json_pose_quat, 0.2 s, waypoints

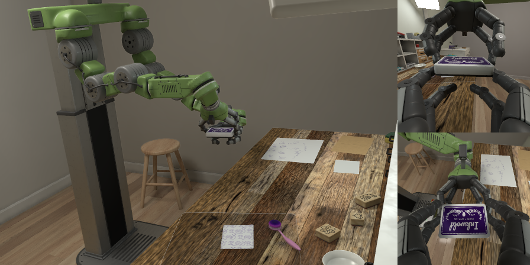R 628 -115 215, -11 67 -73, 99 17 0, 84, tips 18 -50 146, 18 50 146, -18 53 146, -18 -53 146. L 626 -107 168, 17 -99 1, -99 -17 0, 91, tips 18 53 146, 18 -53 147, -18 -21 144, -18 20 143. Camera 1193 -1327 627, -46 84 -31, 89 45 -9
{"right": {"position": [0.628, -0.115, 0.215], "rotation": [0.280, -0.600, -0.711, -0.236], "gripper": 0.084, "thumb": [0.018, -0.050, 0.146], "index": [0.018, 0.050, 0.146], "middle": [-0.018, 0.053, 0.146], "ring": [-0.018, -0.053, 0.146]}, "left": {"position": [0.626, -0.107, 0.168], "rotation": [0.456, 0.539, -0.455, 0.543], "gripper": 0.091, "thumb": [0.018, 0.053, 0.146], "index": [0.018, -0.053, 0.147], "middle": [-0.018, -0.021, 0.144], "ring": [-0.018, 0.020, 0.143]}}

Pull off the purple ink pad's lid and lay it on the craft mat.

{"right": {"position": [0.628, -0.114, 0.222], "rotation": [0.280, -0.599, -0.712, -0.235], "middle": [-0.018, 0.011, 0.140], "ring": [-0.018, -0.010, 0.140]}, "left": {"rotation": [0.455, 0.543, -0.453, 0.542], "gripper": 0.076, "thumb": [0.018, 0.037, 0.146], "index": [0.018, -0.026, 0.145], "middle": [-0.018, -0.020, 0.143]}}
